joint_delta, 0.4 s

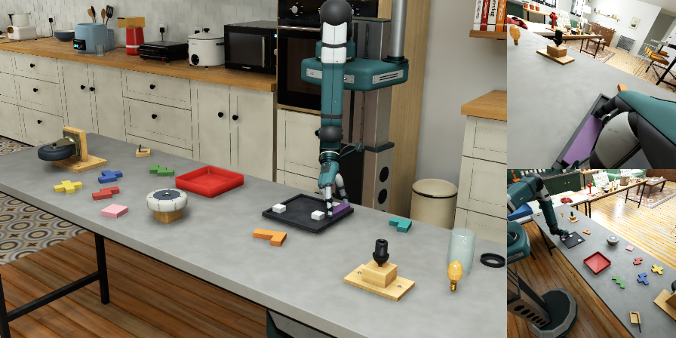R joints -38 71 111 -44 35, 442 335 883, -7 39 -92, 98 17 0, 58, tips 16 -1 124, 15 98 126, 6 45 63. Torso joints 864. Base. Camera 1738 1325 1561, -65 -68 -33, -72 69 -1

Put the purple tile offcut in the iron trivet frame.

R500500500499500504t501495500i501503499m500499500 B500500500
